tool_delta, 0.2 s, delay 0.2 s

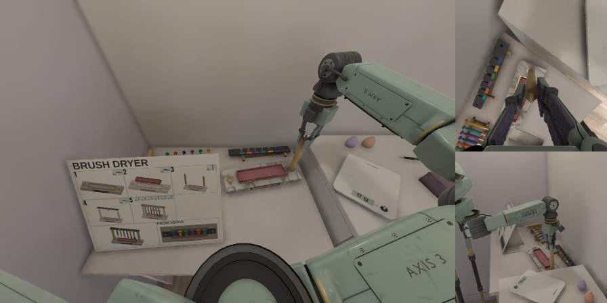R 284 367 428, 0 100 0, 55 0 -84, 22. Base. Camera 564, 0 71 71, 100 0 0

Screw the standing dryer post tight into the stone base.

R499499500500500612495 B500500500
